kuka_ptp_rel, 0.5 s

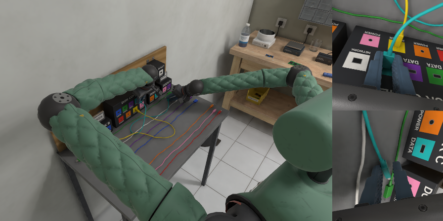R joints 88 47 -103 101 -130 34 -62, 918 -154 24, 65 39 -65, 36 60 72, 18. L joints 105 26 -111 93 -99 73 -90, 890 55 104, 32 12 -94, -35 93 0, 16. Torso joints 587. Camera -11 442 875, 64 -40 -65, -50 -86 3

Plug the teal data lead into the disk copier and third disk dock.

R: PTP_REL {A1 2.83, A2 0.37, A3 -2.19, A4 1.36, A5 2.42, A6 1.70, A7 -0.78}
R: GRIP(18.7)
L: GRIP(0.0)
